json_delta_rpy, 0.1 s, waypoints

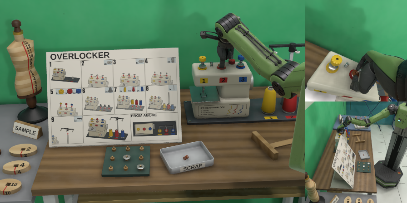R 597 -539 204, 0 0 -100, 42 -91 0, 9, tips 18 29 107, 18 63 108, 6 44 69, -10 40 61. Base. Camera -72 757 856, 54 -69 -48, -80 -60 -3

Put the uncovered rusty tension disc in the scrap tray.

{"arm": {"position": {"x": 0.5, "y": -0.4, "z": 28.9}, "rotation": {"roll": 0.3, "pitch": 0.1, "yaw": 0.8}, "grip": 0.00, "thumb": {"thumb_x": 0.4, "thumb_y": 3.1, "thumb_z": -2.1}, "index": {"index_x": 0.9, "index_y": -5.6, "index_z": -2.1}, "middle": {"middle_x": 0.0, "middle_y": 0.0, "middle_z": -3.6}, "ring": {"ring_x": 0.0, "ring_y": 1.0, "ring_z": -2.1}}}
